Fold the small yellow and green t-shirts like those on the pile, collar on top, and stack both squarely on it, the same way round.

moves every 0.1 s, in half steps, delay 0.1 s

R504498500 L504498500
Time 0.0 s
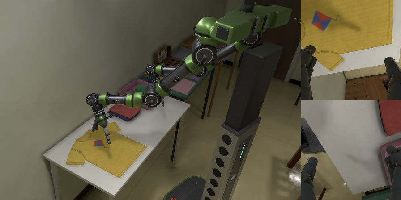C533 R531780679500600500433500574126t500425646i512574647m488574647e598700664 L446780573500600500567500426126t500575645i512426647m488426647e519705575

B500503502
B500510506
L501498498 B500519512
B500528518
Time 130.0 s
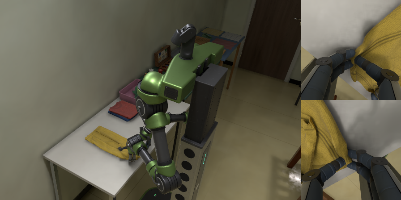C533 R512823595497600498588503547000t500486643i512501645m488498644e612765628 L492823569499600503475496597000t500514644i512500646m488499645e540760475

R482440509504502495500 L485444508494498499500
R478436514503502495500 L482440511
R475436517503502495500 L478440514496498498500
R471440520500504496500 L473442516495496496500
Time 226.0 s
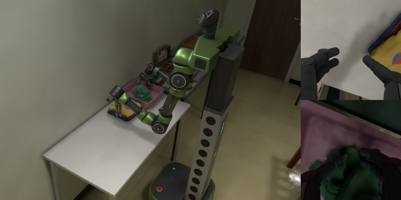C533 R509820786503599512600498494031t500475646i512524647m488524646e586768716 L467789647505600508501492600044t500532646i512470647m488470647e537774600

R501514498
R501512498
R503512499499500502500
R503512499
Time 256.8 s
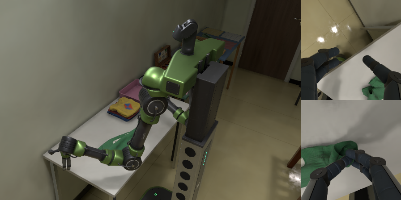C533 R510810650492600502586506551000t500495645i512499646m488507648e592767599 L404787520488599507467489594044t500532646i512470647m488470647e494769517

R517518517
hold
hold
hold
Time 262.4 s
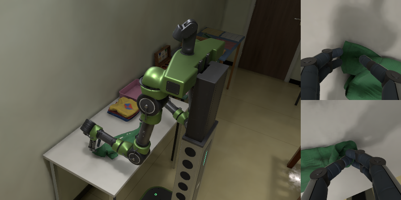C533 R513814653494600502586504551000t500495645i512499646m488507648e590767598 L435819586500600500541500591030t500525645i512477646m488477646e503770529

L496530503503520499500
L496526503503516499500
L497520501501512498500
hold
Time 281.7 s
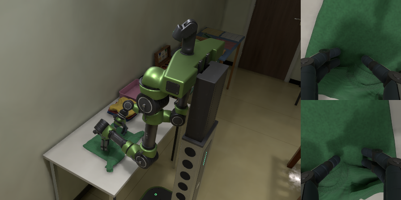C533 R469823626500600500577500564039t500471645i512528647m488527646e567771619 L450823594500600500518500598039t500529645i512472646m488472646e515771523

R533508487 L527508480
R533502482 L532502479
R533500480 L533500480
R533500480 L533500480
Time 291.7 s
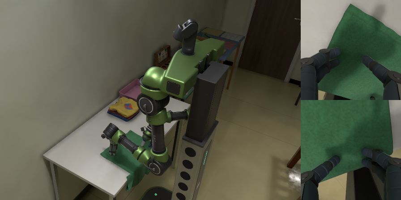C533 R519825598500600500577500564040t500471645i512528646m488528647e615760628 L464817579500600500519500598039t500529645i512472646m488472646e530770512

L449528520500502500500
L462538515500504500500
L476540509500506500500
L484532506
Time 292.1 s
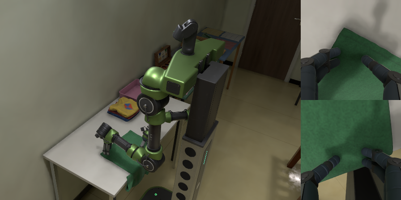C533 R518825598500600500577500564040t500470645i512528647m488528647e615760628 L455821583500600500520500598039t500529645i512472646m488472646e522771518

L493520501
L496508500
hold
Rt500499500
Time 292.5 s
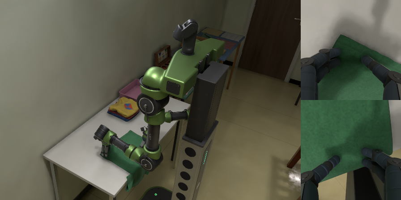C533 R518825598500600500577500564040t500470645i512528647m488528647e615760628 L453825583500600500522500598039t500529645i512472646m488472646e521771519

Rt500500501i500501500
Rt500501500
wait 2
Rt500499500 L500502500
hold
L500504500
Ri500500499
hold
Li500499501
Lt500501501m500499501
Ri500500501 L501502498
hold
Lt500501500
hold
R500498500
R499490502
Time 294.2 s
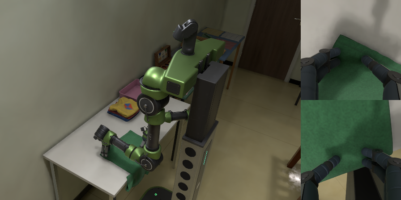C533 R518825598500600500577500564040t500471645i512528647m488528647e615760628 L452825583500600500522500598040t500529646i512472647m488472647e521771519

R496476505 Li500499500m500499500
R490462511
R482458520m500499500
R468468536
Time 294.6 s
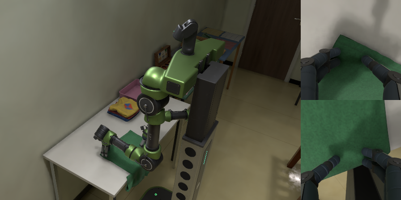C533 R518822599500600500577500564040t500471645i512528647m488528647e615760627 L452825583500600500522500598040t500529646i512472647m488472647e521771519

R457480550
R448490560
R448494564500500500500
R448496564
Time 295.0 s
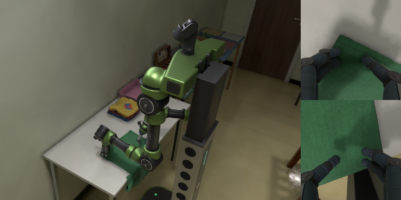C533 R511818606500600500577500564040t500470645i512528647m488528647e611763619 L452825583500600500522500598040t500529646i512472647m488472647e521771519

R450496565
R450498565
R450498565
R450498565
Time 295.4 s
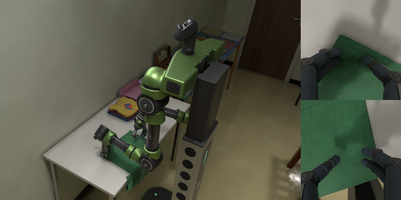C533 R503817617500600500577500564040t500470645i512528647m488528647e601766612 L452825583500600500522500598040t500529646i512472647m488472647e521771519

R451502563
R452508559
R456518552500498500500
R466532539500496500500
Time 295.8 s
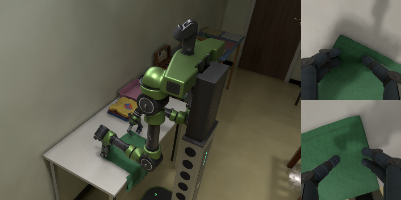C533 R494818628500600500577500564040t500470645i512528647m488528647e589769612 L452825583500600500522500598040t500529646i512472647m488472647e521771519

R477540527 Li500498500
R486538516502496501500
R494528508
R496516503 Li500499500
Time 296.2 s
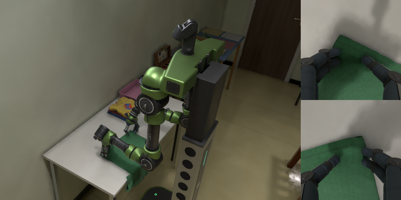C533 R489824633501600500575500566040t500470645i512528647m488528647e582771613 L452825583500600500522500598040t500529646i512472646m488472647e521771519

hold
Rm500501500
Rt500501500
hold
Lm500498500
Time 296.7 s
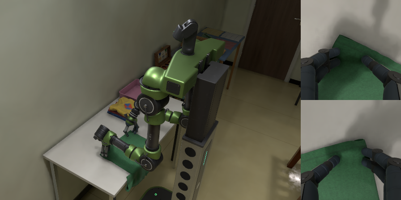C533 R489825634500600500575500566039t500471645i512528647m488528646e582771614 L452825583500600500522500598040t500529646i512471646m488472646e521771519

R503502499 Li500500501
hold
Lm500499500
hold
hold
Rm500501501
hold
Rt500499500 Li500500499
Lm500500501
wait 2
R500502500 L499502502i500500501
R496502503 L496504503
R489502506499498502500 L489502506
R480502510m500502500 L482502509
R474504514t500501500 L475504511500498500500m500501500
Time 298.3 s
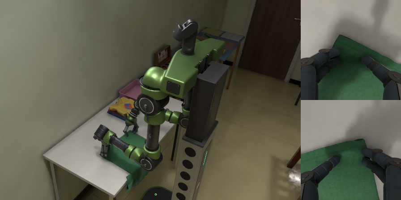C533 R488825634500600500575500566040t500470645i512528647m488528647e581771614 L452825584500600500522500598040t500529646i512472647m488472647e520771520

R466504517498498499500 L469504514
R463502518 L466502515t500500499
R460502519500498500500 L464502516500498500500
R462502520m500500501 L464502516
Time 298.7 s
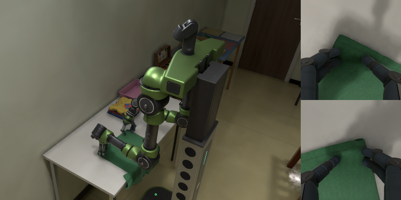C533 R483825637500600500574500567040t500471645i512528647m488529646e575771616 L447825586500600500521500598040t500529645i512472647m488472647e516771522

R461502522499496502500 L464502516502496501500m500500499
R461502522 L464502516t500500501
R460502519t500499501 L464502516
R460502519500498500500t500499500 L463502518500498500500m500499500
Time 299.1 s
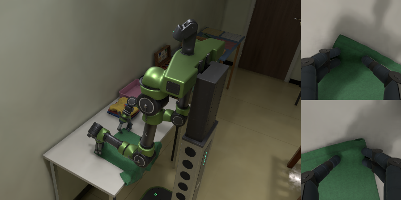C533 R476825640500600500573500568039t500471645i512528647m488528647e568771619 L441826589500600500519500598040t500529645i512472647m488473646e510771526

R459502521 L463502518i500500499
R459504521500498500500 L463502518500498500500
R459502521 L466502517500498500500m500500501
R462502520499498502500m500499500 L466502517
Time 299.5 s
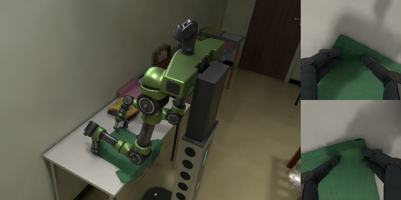C533 R469825644501600500572500569040t500471645i512528647m488528647e561771622 L435825592500600500518500598039t500529645i512472646m488472646e505770529

R462502520 L464502516500498500500i500500501
R460502519499496502500 L464502516
R459502521 L464502516500496500500
R459502521m500501500 L464502516
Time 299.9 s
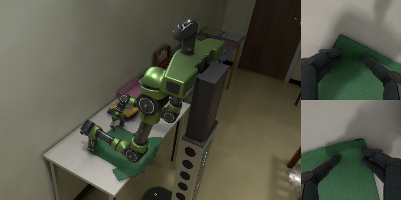C533 R462825647500600499571500570040t500471645i512528647m488528647e554769625 L429825595500600500517500598039t500529645i512472646m488472647e499769533

R460502519 L464502516
R460502519502498501500 L464502516
R460502519 L466502517499498502500i500499500m500499500
R460502519499496502500 L466502517t500501500
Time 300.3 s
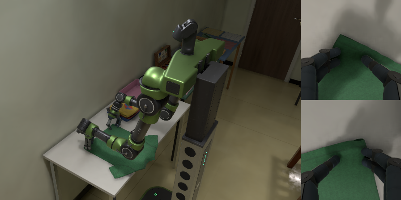C533 R455825650501600499571500571040t500471645i512528647m488528646e547768629 L422825598501600500516500599039t500529645i512472646m488472647e493768536

R462502520 L466502517500498500500
R462502520t500501500 L464502516502498501500
R461502522500498500500 L464502516
R462502520 L464502516500498500500
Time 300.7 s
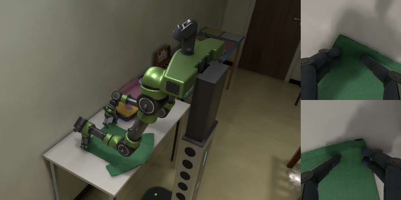C533 R449825654500600499569500572040t500471645i512528646m488528646e540765632 L416826601500600500515500599040t500529645i512472646m488472647e488766539

R466502517500498500500 L468502516500498500500
R471502515499498502500 L473502511
R477502511t500499500 L481502509i500500501
R485502508m500501501 L487502505500498500500
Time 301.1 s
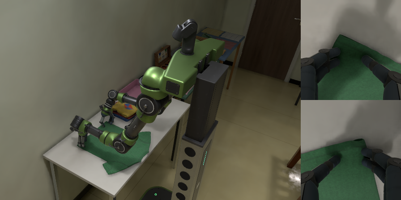C533 R442825657501600499569500573039t500471645i512528646m488528646e533762635 L411826603500600500514500599040t500529645i512472646m488472646e482763542

hold
L497502501t500500501m500500501
hold
hold
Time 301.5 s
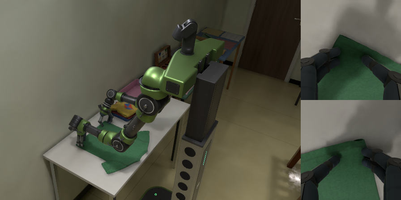C533 R440825658500600499568501573040t500471645i512528647m488528647e531760636 L409825604500600500513500599040t500529646i512472647m488472647e481762543

hold
R507494499t500503500i500497500m500497500 L504494502t500496500i500504500m500505500
R512482499t500505500i500495500m500495500 L505482503t500494499i500505499m500505499
R521466497502502501500i500495500m500495500 L510464507502502501500t500486496i500511497m500511497
R531452495502504501500t500503499m500497499 L514450513t500480493i500516495m500515495
R548446492502504501500t500512496i500491497m500490497 L519452522501504503500t500502501i500500501m500499501
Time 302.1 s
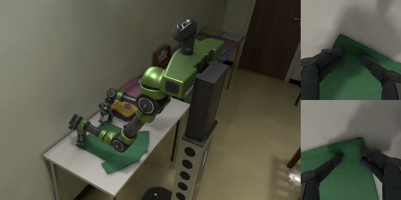C533 R442823658500600499569501573032t500475645i512524647m488524647e533761635 L409823605500600500513500599027t500522645i512477646m488478646e481763543

R560446490500506500500t500502500i500499500m500499500 L521460530500504500500t500509503i500494502
R547462493t500504500i500497500m500497500 L518476524
Rt500496502i500503501m500503501 L511488514
R510492498t500497501m500502501 Lm500499500
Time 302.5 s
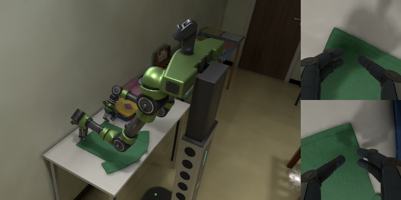C533 R450815657499600500571500571022t500480644i512520646m488520646e541765632 L412816609500600500515500599027t500523645i512478646m488478647e482763544

hold
hold
hold
R510492498 L505496504
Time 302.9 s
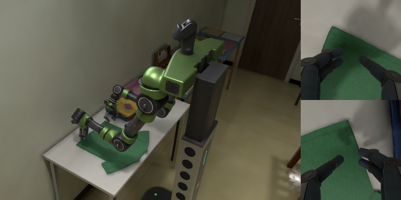C533 R451814657500600500571500571027t500478645i512522646m488522647e541765632 L412816610500600500515500599029t500524645i512477646m488477647e482763544

R521486497500502500500 L508494511
R536478495 L515490520500502500500
R550470492500504500500 L520488529500504500500
R561464491500504500500 L526486539500506500500
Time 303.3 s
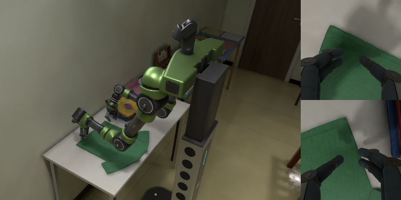C533 R453812656500600500571500570027t500477645i512522646m488522647e544766631 L413815611500600500516500599029t500524645i512477646m488477647e482762545

R573464490500506500500 L529486547
R579466486 L533486553500506500500
R584468486501504498500 L536488556500506500500
R585472484 L537490557500506500500
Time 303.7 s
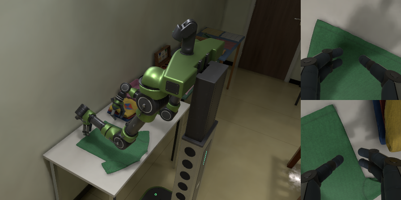C533 R465806655499600500573501568027t500477645i512522646m488522647e553769627 L418813619500600500519500598029t500524645i512477646m488477647e483762548

R587478483 L538492560500506500500
R588484481500502500500 L539494562500506500500
R588490481 L540496565502508501500
R589498480 L540498565500508500500
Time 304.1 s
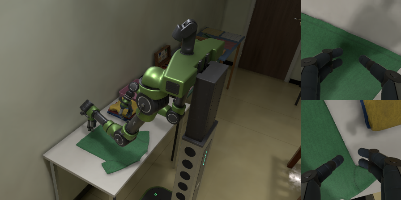C533 R479802652500600500574500567027t500477645i512522646m488522647e564771622 L424812629500600500522500598030t500524645i512477646m488477647e483760553

R589504480 L540500565499508502500
R586514481501498498500 L542504566499508502500
R584522480499496497500 L542506566497508501500
R583530479499494497500 L542510566497508501500
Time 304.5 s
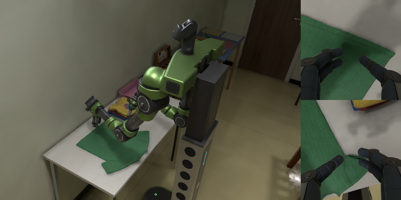C533 R494803649499600500574500567027t500477645i512522646m488522647e576771615 L430812640500600499527501596030t500524645i512477646m488477647e483758559

R580536480500494500500 L540514565495506502500
R576544478500494500500 L539516562495506502500
R572548478500494500500 L537516562495506502500
R565548479500492500500 L534518555495506502500
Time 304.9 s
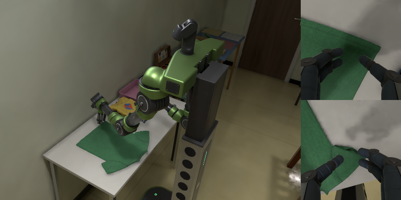C533 R507809646500600500572500569027t500477645i512522646m488522647e587769606 L437815651499600496531504595030t500524645i512477646m488477647e483754567

R557544482 L531516547496506503500
R543536487500494500500 L524514538496504503500
R531526490 L519508526499504502500
R519516493 L511504514
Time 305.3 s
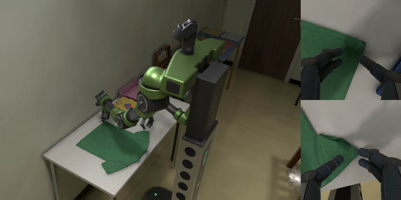C533 R517816643500600500569500572027t500477645i512522646m488522647e593767598 L442818660497600493534507594030t500524645i512477646m488477647e483749575

hold
L503500499500500500500
hold
hold
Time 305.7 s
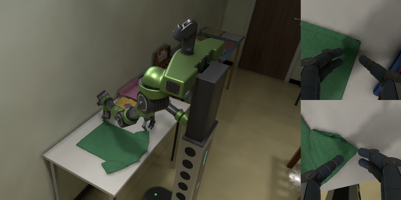C533 R519819643500600500569500573027t500477645i512522646m488522647e594766596 L443819662497600493534508594030t500524645i512477646m488477647e483747577

hold
L501498498
R502498496
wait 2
R502504496 L499506497
R500512496 L499512497
R500524496 L497524496
R497530496 L497530496
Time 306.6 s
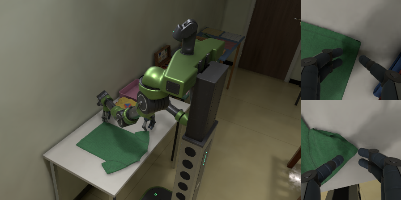C533 R519819642500600500569500573027t500477645i512522646m488522647e594766596 L443819662497600493534508594030t500524645i512477646m488477647e483747577

R497530496 L495528496
R497524496503498499500 L497522496
R499514497 L500514496
L502506496
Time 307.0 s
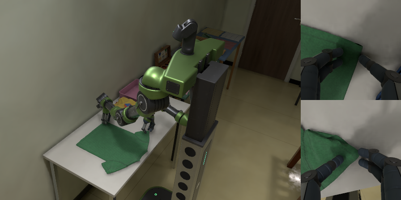C533 R519824642500600500569500573027t500477645i512522646m488522647e595766596 L443824662497600493534508594030t500524645i512477646m488477647e482745578

R501500498500500500500
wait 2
R501500498
hold
L502498496
L503496495
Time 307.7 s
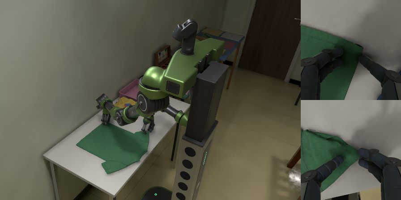C533 R519825642500600500568499573027t500477645i512522646m488522647e595766597 L443825662497600493534508594030t500524645i512477646m488477647e482745578

hold
hold
hold
hold
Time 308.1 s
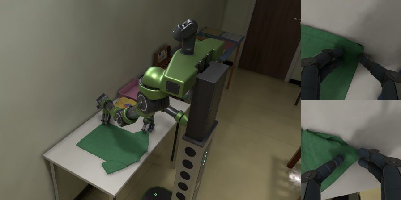C533 R519825642500600500568499573027t500477645i512522646m488522647e595766597 L443825661497600493534508594030t500524645i512477646m488477647e482746577

R501500498 L501500498
R501502498 L499502497
R501504498 L499504497
R501504498 L499506497
R501506498 L501508498
Rt500499501
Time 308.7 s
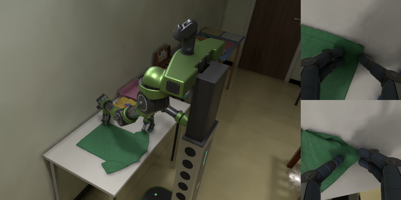C533 R519825642500600500568500573026t500478645i512522646m488522647e595766597 L443825661497600493534508594029t500523645i512477646m488477647e482746578

L500506496
Rt500498501 Lt500502501
hold
R503504499
Rt500497501 Lt500503501
hold
Rt500502501i500497500m500496500 Lt500498501i500504500m500505500
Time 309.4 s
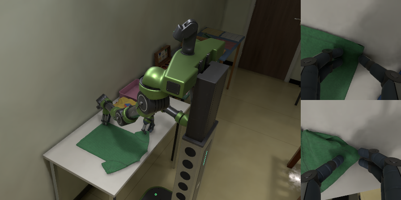C533 R519826642500600500568500573026t500478645i512522646m488522647e594766597 L443826662497600493535507594029t500523645i512477646m488477647e482745578

Rt500504501i500496501m500495500 Lt500496501
Rm500495500 Li500504500m500506500
Rt500505500i500495500m500495500 Lt500495500i500504500m500506500
R503504499t500505500i500494500m500495500 Lt500494500i500504500m500506500
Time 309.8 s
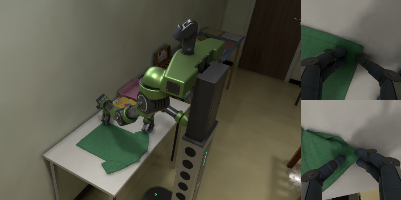C533 R519825642500600500568500573019t500481646i512518647m488517647e594766597 L443825662497600494535507594021t500520646i512481646m488482647e481745578

Rt500505500i500494500m500495500 L503506495i500504500m500506500
Rt500505500i500494500m500494500 Lt500495500i500505500m500506500
Rt500504501i500494500m500494500 Lt500495500i500505500m500506499
Rt500504501i500494500m500494500 Lt500495500i500505500m500506499
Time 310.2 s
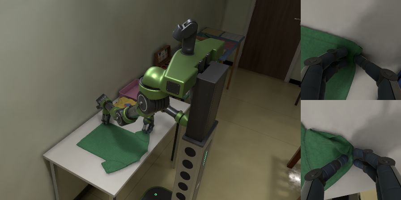C533 R519825642500600500568500573006t500487645i512512647m488511647e594766597 L442826662497600493534507594009t500514645i512486647m488489647e482745578

Rt500504500i500494499m500494499 Lt500495500i500505500m500506500
Rt500505500i500494500m500494500 Lt500495500i500505500m500505500
Rt500505500i500494500m500494500 L502506496t500495500i500505500m500505500
Rt500499500i500494500m500495500 Lt500495500i500505500m500506500
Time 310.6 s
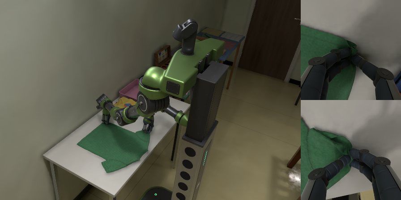C533 R519825642500600500568500573000t500491646i512506647m488505647e594766597 L442826661497600493534508594000t500509646i512491647m488493647e482745578

R503506499t500506497i500494497m500494497 Lt500494499i500506499m500501499
Rt500516492i500487493m500487493 Lt500499499i500507499
Rt500524488i500482490m500482490 L503506495i500507499
Rt500525486i500481489m500481489 Lt500494497i500505498m500506498
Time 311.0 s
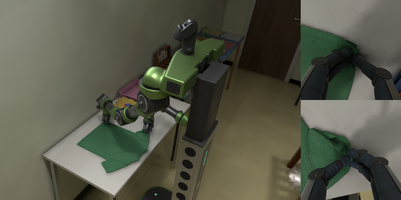C533 R519825642500600500568500573000t500492645i512504647m488503647e594766597 L442825662497600493534508594000t500508646i512493648m488492647e481745578

Rt500524487 L503506495t500484493i500510495m500512495
Lt500476488i500516491m500518492
Rm500481490 Lt500474486i500518490m500520490
hold
L502506496t500476486
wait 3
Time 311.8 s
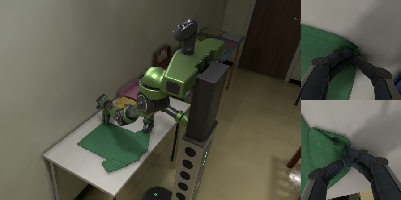C533 R519826642500600500568500573000t500492645i512504647m488503647e595766597 L442826661497600493534508594000t500507646i512495647m488493647e482745578

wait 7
R501498498 L502504496501502498500
R501490498501502498500 L502502496504502497500
R500478496501504498500 L503496495506500496500
R497464492503506499500 L501490494508500497500
R494454489503508499500 L500484491511500496500
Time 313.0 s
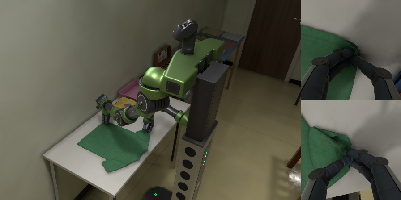C533 R519824642501600501569499572000t500492645i512504647m488503647e595766597 L442825661498600494535506593000t500507646i512495647m488493647e481746577

R492448485505508498500 L498480490511502494500
R490446480505510498500 L496478489512502493500
R487446476505510498500 L495478491512502493500
R482448472505510498500 L494480489512502493500
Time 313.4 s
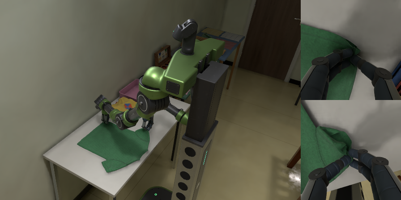C533 R517816640502600503572497569000t500492645i512504647m488503647e597765598 L442823660501600501536499593000t500507646i512495647m488493647e482749573

R480452467505508498500 L493482486511500494500
R478458461504508497500 L492482485511500494500
R477462459504508497500 L494486484511500494500
R474466457504508497500 L492486483511502494500
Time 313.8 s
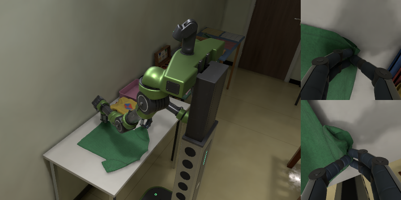C533 R514808635503600506576494565000t500492645i512504647m488503647e600765602 L441820659505600507536491593000t500507646i512495647m488493647e482752569

R473470454504508500500 L491488482510502493500
R472474452504508500500 L491490482510502493500
R473478450504508500500 L491490482510500493500
R473480450505508498500 L491490482510500493500
